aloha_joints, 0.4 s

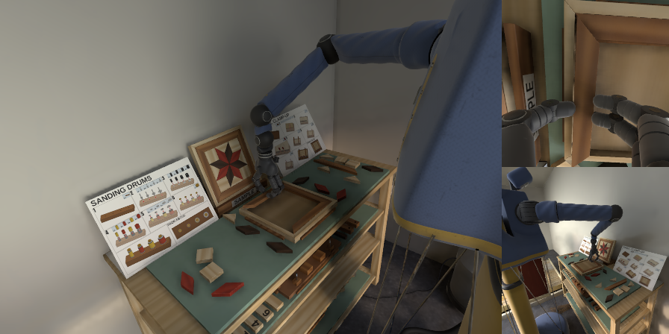R joints 88 39 -117 105 -61 -8 -11, 696 -206 58, 1 3 -100, -97 25 0, 25, tips 0 -27 159, 15 21 160, -15 21 160. Torso joints 891. Camera 132 752 773, 49 -74 -46, -86 -51 -10
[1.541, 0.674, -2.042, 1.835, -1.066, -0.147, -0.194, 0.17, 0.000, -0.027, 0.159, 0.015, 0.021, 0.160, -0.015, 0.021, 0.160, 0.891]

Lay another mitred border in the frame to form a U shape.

[1.536, 0.669, -2.050, 1.817, -1.079, -0.146, -0.202, 0.07, 0.000, -0.019, 0.155, 0.015, 0.015, 0.158, -0.015, 0.015, 0.158, 0.891]
